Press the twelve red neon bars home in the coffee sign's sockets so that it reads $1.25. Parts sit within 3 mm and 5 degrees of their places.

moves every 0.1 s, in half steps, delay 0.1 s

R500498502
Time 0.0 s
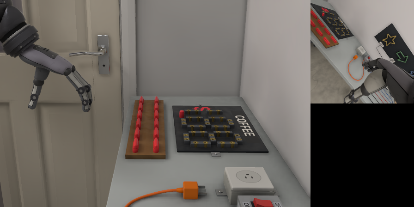C519 R457558416500600500600500504081t513490603i518589604m503590605r489590602e427472473

hold
Ri501500500r500491501
Rm501500500r500464495
Ri502500500m502500500r502447473
Rr502458456
Rr502482464
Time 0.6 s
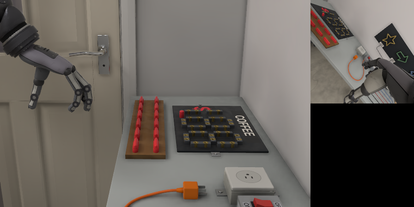C519 R457558416500600500600500504081t513490603i519589604m504590605r489552595e427472473

Rr501497482
Rr500499494
Rr500500495
R500500502
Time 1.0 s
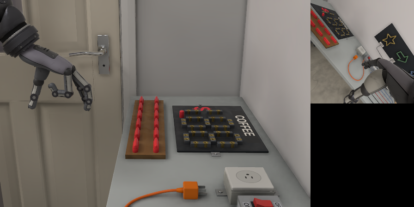C519 R457558416500600500600500504081t513489603i520589604m505590605r492533559e427472473

R506504505
R515512510500502498500e497500494
R531522515500504496500e493500489
R544530523501508494500e487498487
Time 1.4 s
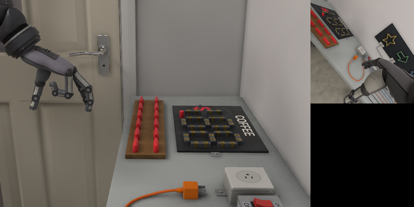C519 R458559416500600500600500504081t513489603i520589604m505590605r491534555e428472472

R557536530501510492500e488500483
R570538541503512490500e486500480
R581540555505514490500e482502478
R591534572507516493500e480502476
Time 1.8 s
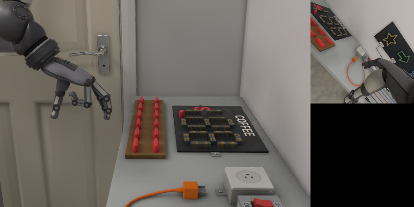C519 R467565421504600501600496498081t513489603i520589604m505590605r491534555e426472470

R597526588509516493500e477502473
R600512605511516495500e475500473
R598498621511516495500e473504471
R593482630510514499500e473506469
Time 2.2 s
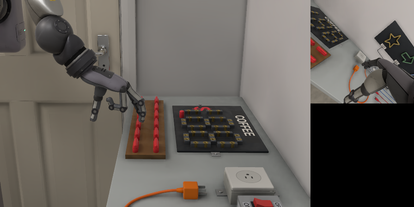C519 R483571435509599505599492489081t513489603i520589604m505590605r491534555e422472466

R584466637510508503500e473512467
R572450636506502505500e476516461
R561434627500496504500e478522458
R547420613497490506500e478530456
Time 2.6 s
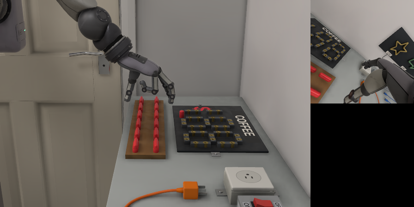C519 R499567457508599510598494482081t513489603i520589604m505590605r491534555e418474460

R533408594493486505500e481536452
R521398573491484505500e481542452
R509390551490486503500e481544454
R497384532492488503500e480544458
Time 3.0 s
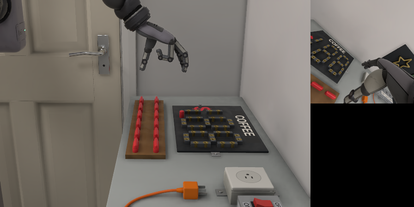C519 R506552474505600507599496489081t513489603i520589604m505590605r491534555e415479453

R484384514492490503500e480542460
R476388500494492503500e480540464
R467396489494492503500e481536468
R464408482496494504500e481532474
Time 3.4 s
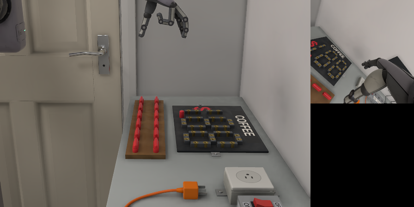C519 R504533478502600502600498496081t513489603i520589604m505590605r491534555e411486446

R462420480e482528478
R464436480498496504500e486524482
R470450481e487518487
R475464485e491512491
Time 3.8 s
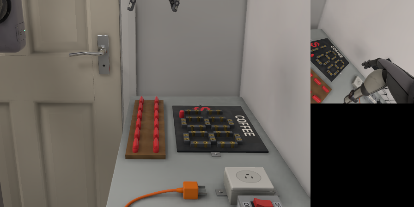C519 R498518474501600501600499499081t513489603i520589604m505590605r491534555e408491442

R485478492e495510493
Re498504498
hold
hold
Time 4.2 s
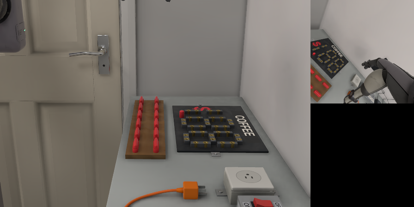C519 R495514472500600500600500499081t513489603i520589604m505590605r491534555e407493441

hold
hold
hold
R500498504
hold
hold
R498498504
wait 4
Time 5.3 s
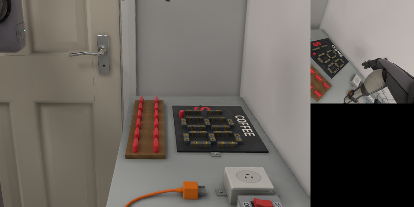C519 R495514472500600500600500499081t513489603i520589604m505590605r491534555e407493441

R500504502
R500514502e500518500
R500528502e500530500
R500538504e500542500
R500548504e500548498
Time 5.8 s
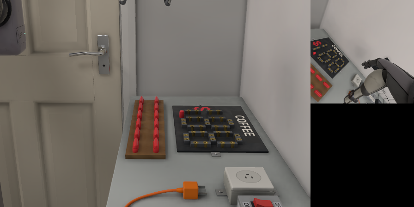C519 R495517472500600500600500499081t513489603i520589604m505590605r491534555e407495441

R500558504e498554496
R500558502e498554496
R500550502e498550498
R500546502e498548500
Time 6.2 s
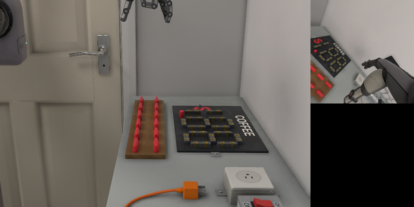C519 R495526472500600500600500499081t513489603i520589604m505590605r491534555e407504440

R498548502e500550500
R498546502e500550500
R498546502e500550500
R500548502e500550500
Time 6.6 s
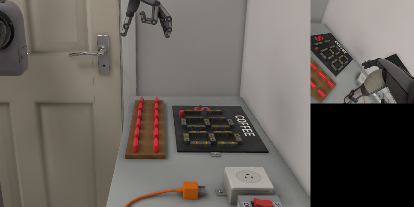C519 R495535472500600500600500499081t513489603i520589604m505590605r491534555e407512440

R500548502e500550500
R500548502e500550500
R500550502e500552500
R500552504e500554500
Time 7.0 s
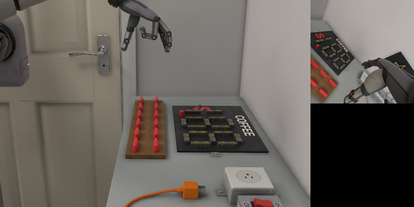C519 R495543472500600500600500499081t513489603i520589604m505590605r491534555e407521440

R500554504e500556500
R500554502e500556500
R498552502e500556500
R498550502e500556500
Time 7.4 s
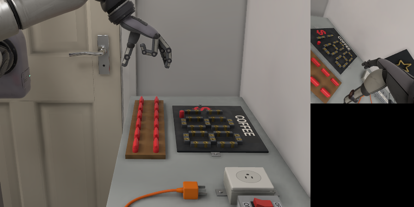C519 R495553472500600500600500499081t513489603i520589604m505590605r491534555e407530440

R498552502e500556500
R500554502e500556500
R500554502e500556500
R500554502e500556500
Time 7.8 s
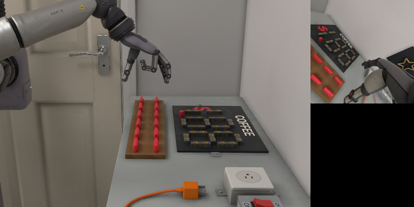C519 R495562472500600500600500499081t513489603i520589604m505590605r491534555e407540440

R500554502e500556500
R500550502e500554500
R500542502e502550502
R500530504e502538502
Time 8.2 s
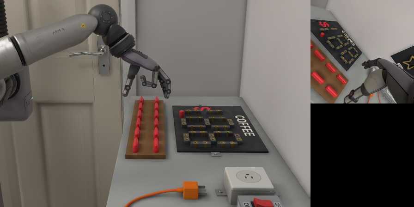C519 R495571472500600500600500499081t513489603i520589604m505590605r491534555e407549440

R500518504
hold
hold
hold
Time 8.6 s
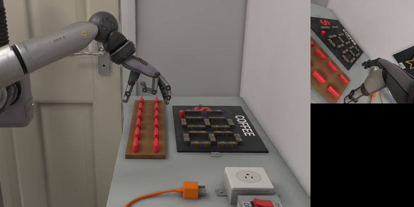C519 R495575472500600500600500499081t513489603i520589604m505590605r491534555e407554441

R496506502t500508501i500489501m500492500
R492514501t500512501i500485501m500488500
R488522501t500512501i500487500m500488500
R486528501t500512500i500489500m500488500e493528487
R486534501t500512500i500488500m500488500e494540483
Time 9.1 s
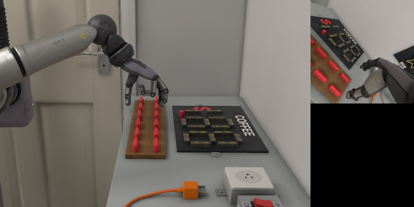C519 R494577472500600500600500499064t513500605i520575605m505579605r491534555e406555440

R484540502t500512500i500488500m500488500e492540483
R484542502t500511500i500490500m500488500
R484544502t500510500m500495500
R486546501t500503500m500495500
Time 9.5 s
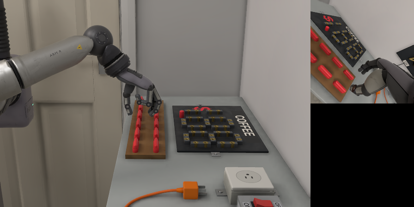C519 R491583472500600500600500499036t513514605i520561605m505564605r491534555e405561437

R488546501t500503500m500496500
R490546501t500506499i500496499m500496499
R492544503t500502500i500499500m500499500
R494540503i500501500
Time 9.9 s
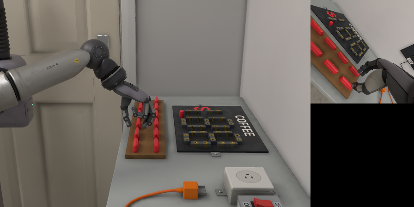C519 R489591472500600500600500499025t513520605i520557605m505558605r491534555e403566435

R494536501
R496532502i500501500
R498526502
R500516502
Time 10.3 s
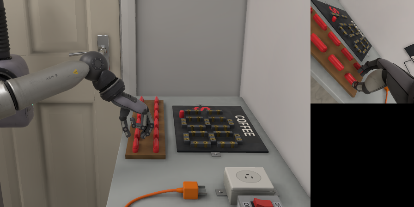C519 R488598472500600500600500499025t513521605i520558605m505558605r491534555e401570434

hold
hold
hold
R500516500t500505500i500496500m500495500
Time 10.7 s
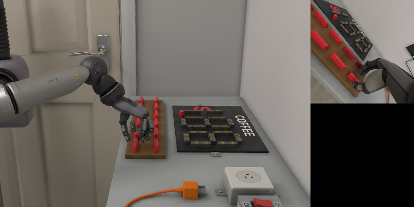C519 R488600472500600500600500499025t513521605i520558605m505558605r491534555e401571434

R502530498t500506500i500495500
R502530498i500495500m500495500
Rt500505500i500495500m500494500
Rt500505500i500495500m500495500
